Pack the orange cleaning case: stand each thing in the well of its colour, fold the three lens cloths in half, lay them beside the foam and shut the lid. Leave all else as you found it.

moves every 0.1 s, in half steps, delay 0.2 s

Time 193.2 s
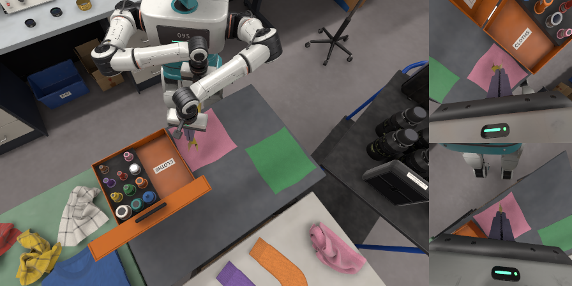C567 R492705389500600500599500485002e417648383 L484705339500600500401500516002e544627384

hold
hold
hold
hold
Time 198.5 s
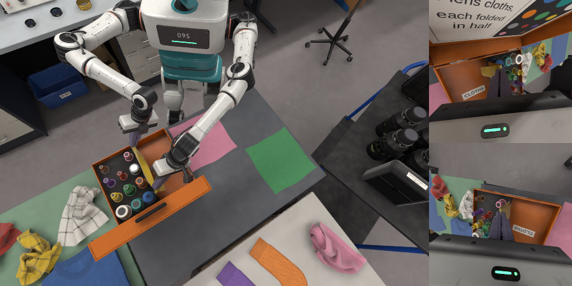C567 R425714334463590476575544549002e387645390 L453714292452582468431443455002e528653375

R513528510503500496500 L513526508503500496500
R517528512503500496500 L517526510503500494500
R521528513503500496500 L521526513505500493500
R520528515503500494500 L522526515505500493500e506494499
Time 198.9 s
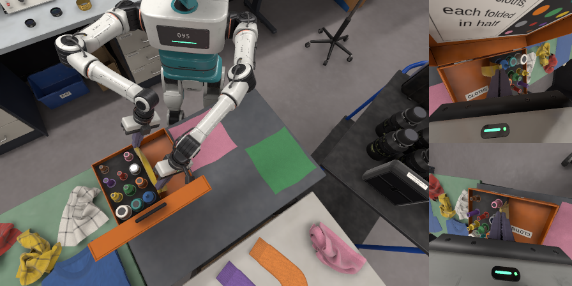C567 R427719336465591477576542549002e387647389 L455719293454583470430445455002e530655374

R520528515503500494500 L522528515505500493500
R520526515503500494500 L523526513505500493500
R523526513504500497500 L523528513505500493500
R523528513504498497500 L521528513505498493500
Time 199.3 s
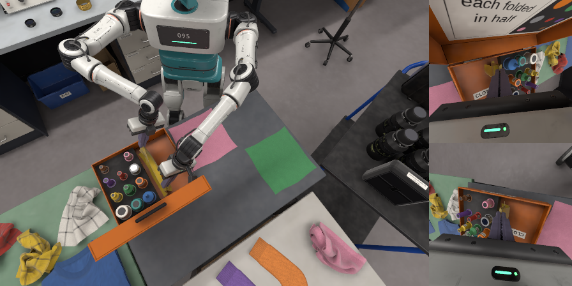C567 R432725339468592479578538550002e388651388 L460725296458587473427450453002e532654374

R520528515503500494500 L520528515505498493500
R520528515503500494500 L520528515507500491500
R522528515505500495500 L522528515507500491500
R522528515505500495500 L522528515505500491500
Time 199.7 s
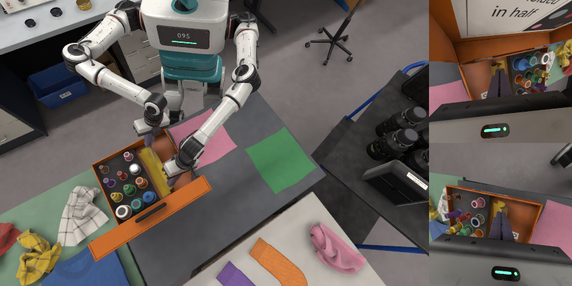C567 R437731342471594481579534551002e390654387 L465731299463590476425456451002e533655374

R520528515505500493500 L523526513505500491500
R521526513503500492500 L521526513508500489500
R521526513503500494500 L521528513508500489500
R519524513505498495500 L519526513505500491500
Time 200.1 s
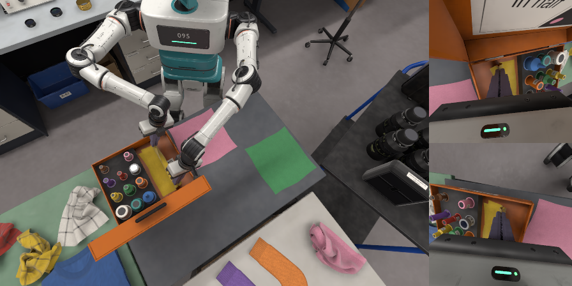C567 R441737345476596484580529552002e391657386 L469737302470593480422464449002e533656374

R517522512505500495500 L517520512505500493500
R515518510503500494500 L513516510505500495500
R511514508 L511514508503500494500
L508510503
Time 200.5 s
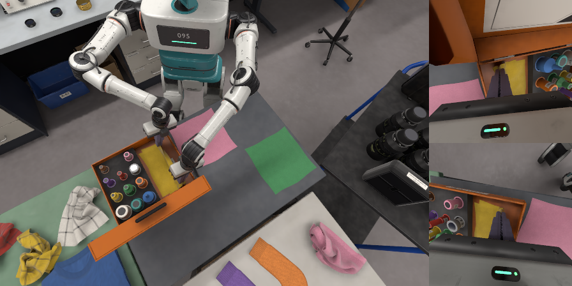C567 R446743348480597487582523553002e392661385 L474743305477596485420472447002e532658374

R502502502
L500500500
hold
hold
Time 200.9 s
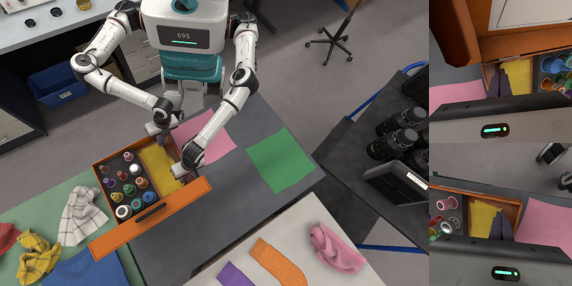C567 R447744348481597487582523553002e392662385 L475744306479597486419474447002e532658374

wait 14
L504498503505500495500
L509496505508500489500
L509496505508500487500
L509496505508500487500
